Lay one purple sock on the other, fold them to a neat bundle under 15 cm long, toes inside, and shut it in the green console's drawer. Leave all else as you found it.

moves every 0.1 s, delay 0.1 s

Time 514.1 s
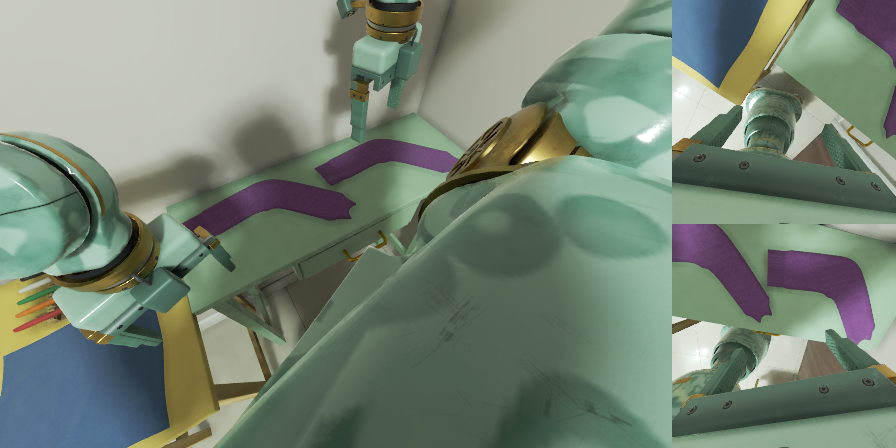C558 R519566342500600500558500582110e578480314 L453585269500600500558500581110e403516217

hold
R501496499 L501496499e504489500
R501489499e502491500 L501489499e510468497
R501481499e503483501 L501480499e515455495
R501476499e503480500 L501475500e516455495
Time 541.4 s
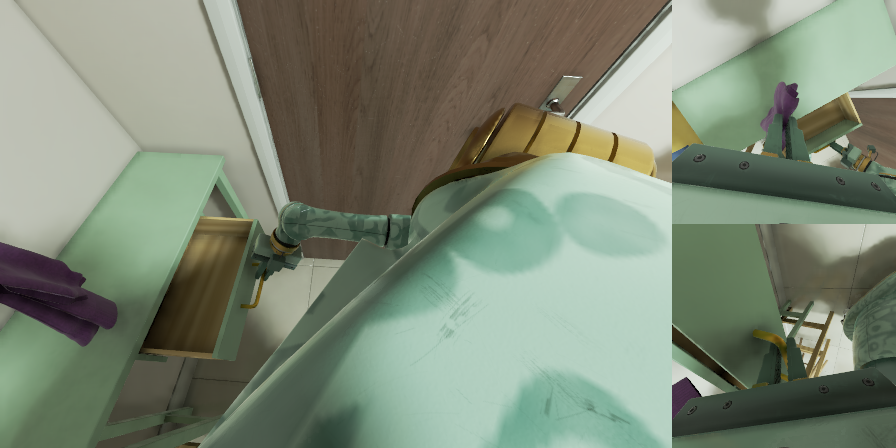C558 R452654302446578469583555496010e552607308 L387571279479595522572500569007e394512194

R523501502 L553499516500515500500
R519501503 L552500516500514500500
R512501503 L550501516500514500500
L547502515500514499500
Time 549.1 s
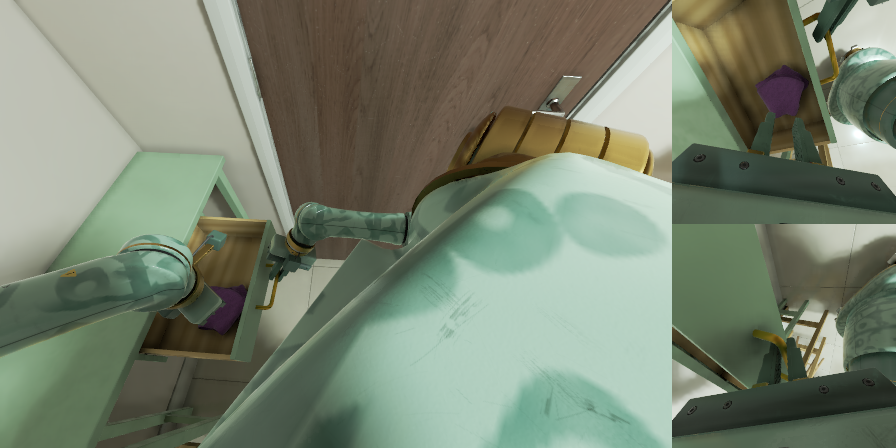C558 R460654301447578468583555496010e561605308 L438623279484598513576521438026e403535225

R493501504 L498493495500500500507
R481501505 L495486489500500500514
R470501506 L492484487
R465501506 L491485487500500500507
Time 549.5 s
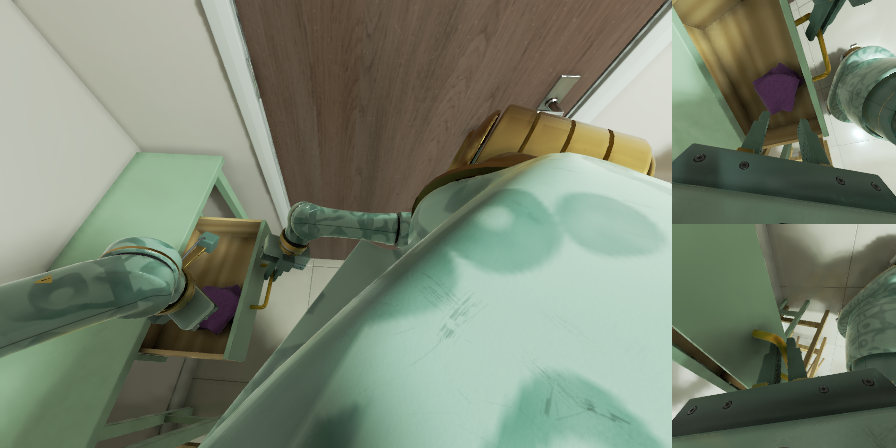C558 R455654301447579467584555496010e556606309 L436619276484598513576521438040e401532223

R464501506 L492485488
R463501505 L493484488500500500507
R462501505 L492484487
R461501505 L492485487499500500506
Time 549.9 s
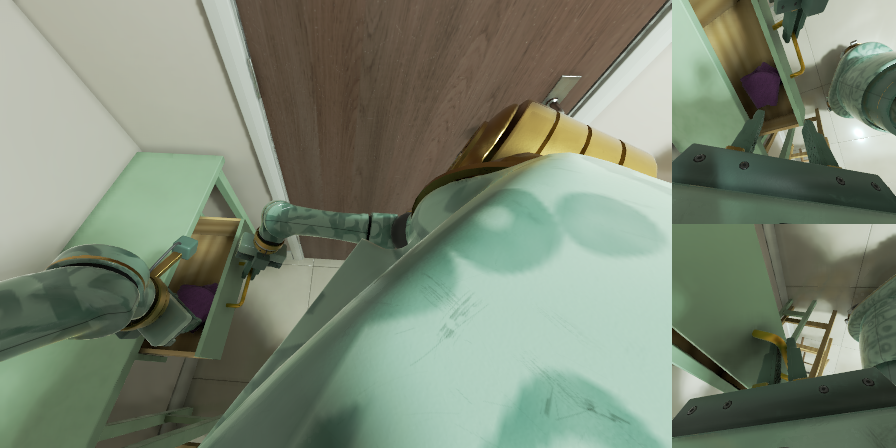C558 R440654302448579467584554496010e541608309 L433612271484598514576521438054e398526216

R461501505 L492485487
R463501504 L493486488
R465501504 L496491493
R467501503
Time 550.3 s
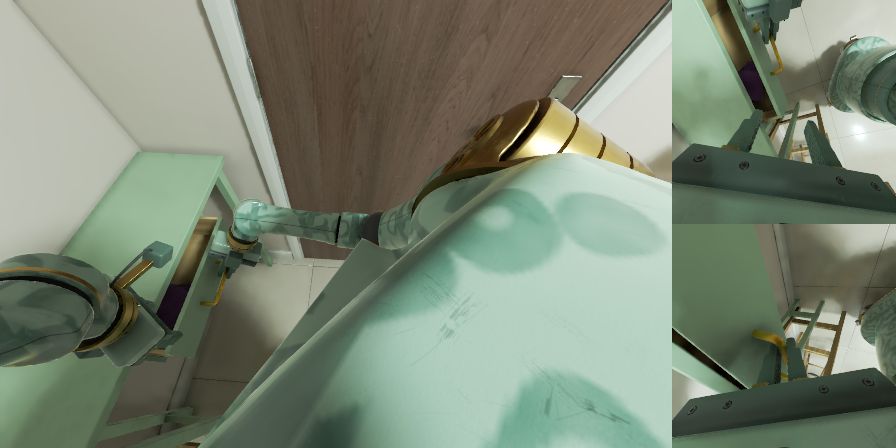C558 R424654303448579467584554496010e525607309 L430606265483598513576521438060e396521209

R472501503
R478501502
R482501502
R484501502
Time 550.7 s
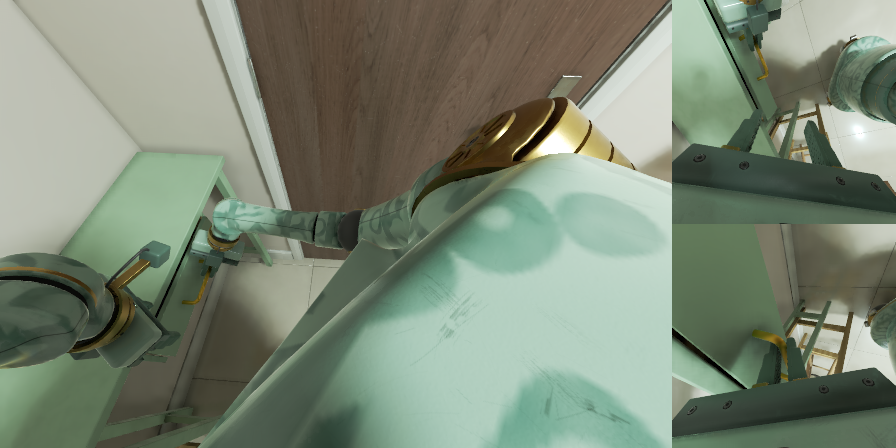C558 R413654304448579467584554496010e513604308 L430606265483598513576521438060e396520208

R490501501
R495501501
hold
hold
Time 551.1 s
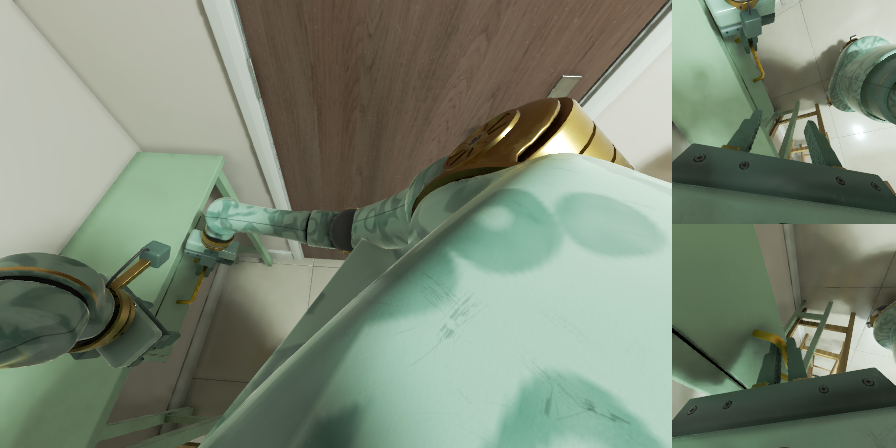C558 R410654304448579468584554496010e509603307 L430606265483598513576521438060e396520208

hold
hold
L498500499
hold
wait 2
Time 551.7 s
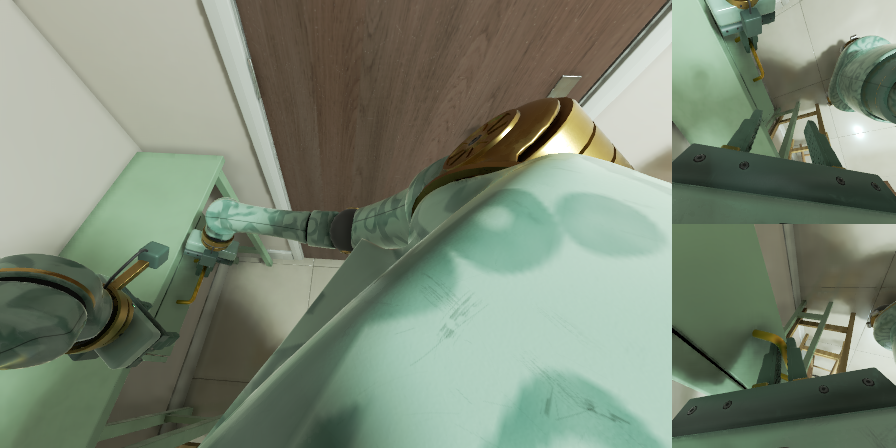C558 R411654304448579468584554496010e510603307 L430606265483598513576521438060e395520208

R498501501501501500516
R499501501
R501500500 L499500500
R504497500
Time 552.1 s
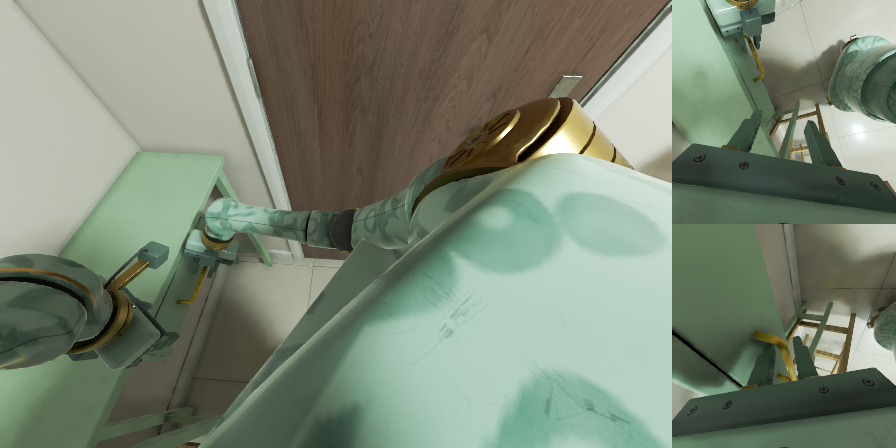C558 R411654304448579468584554496026e510603307 L430606265484598513576521438060e396520207

R508490503
R513482507
R517475510
R519471511499500500511e518500511
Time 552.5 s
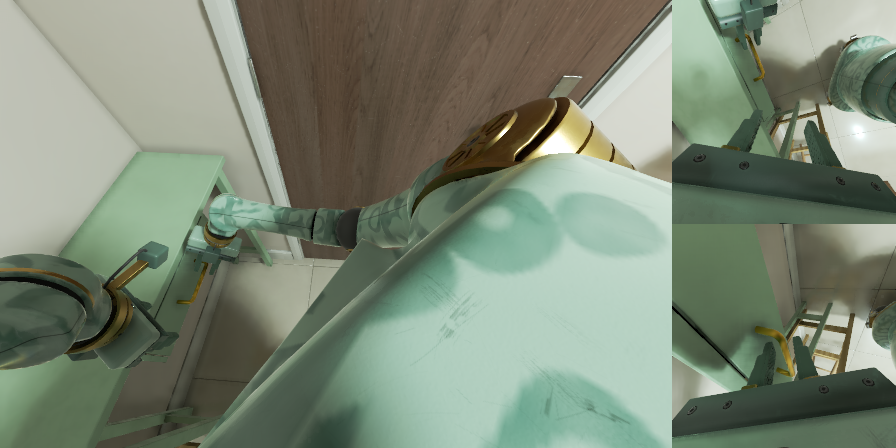C558 R414650306447579469584554496026e514604309 L430606265484598513576521438060e396520207

R521467513
R523465514500500500514
R524464514
R523466513
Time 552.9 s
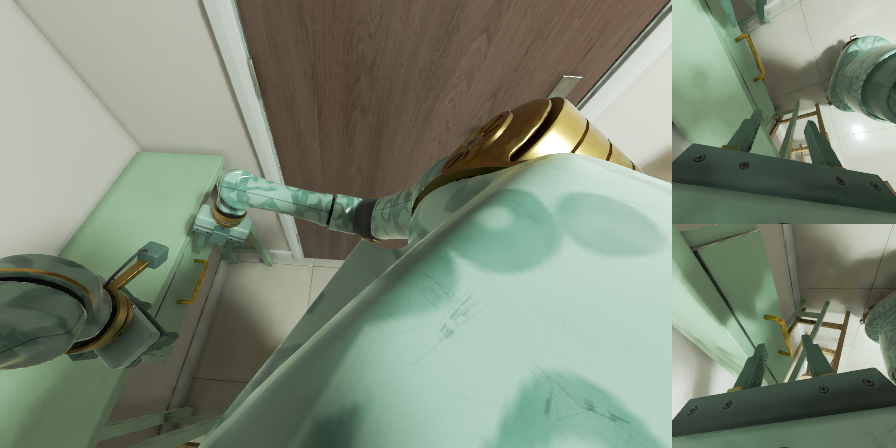C558 R423636312447579469584554496050e523603315 L430606265484598513576521438060e396520207

R514478508
hold
R500499500
hold
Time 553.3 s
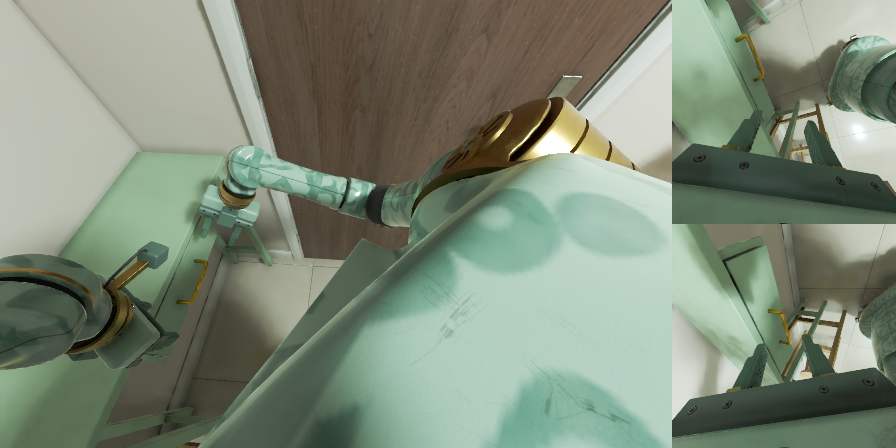C558 R430627315447579469584554496050e528600321 L430606265484598513576521438060e396520207

hold
hold
hold
hold
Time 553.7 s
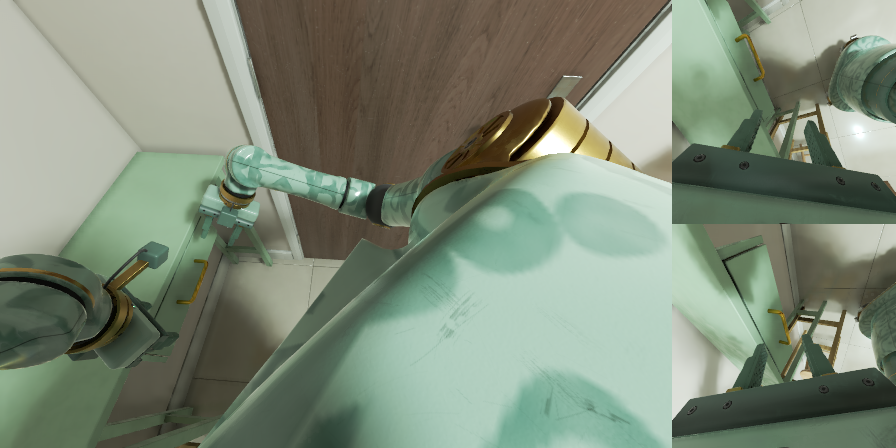C558 R430627315447579469584554496050e528600321 L430606265483598513576521438060e396520207

hold
hold
hold
hold
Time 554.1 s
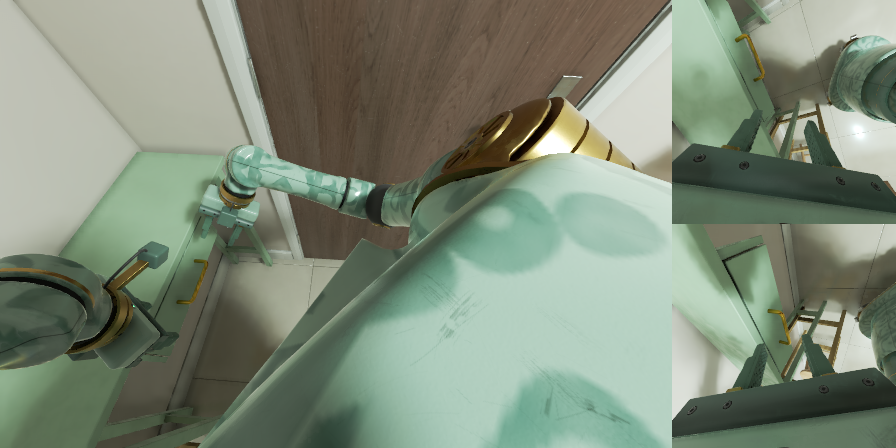C558 R430627315447579469584554496050e528600321 L430606265483598513576521438060e396520207

done
